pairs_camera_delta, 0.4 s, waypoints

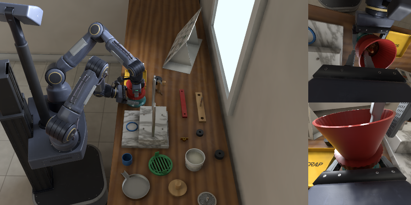R -109 -35 1923, 92 17 34, 12 72 -69, 99. L -102 -56 1831, -5 53 85, -9 -85 53, 26. Base. Camera 1396, 3 -69 -72

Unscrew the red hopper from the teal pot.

R: position x=+0 y=+1 z=+0 rotation rx=+0.1 ry=+0.0 rz=+0.2 grip=-14 | L: position x=-28 y=-4 z=+3 rotation rx=-1.0 ry=+23.5 rz=+24.2 | base forward=+0 left=+0 turn_left=+0.0
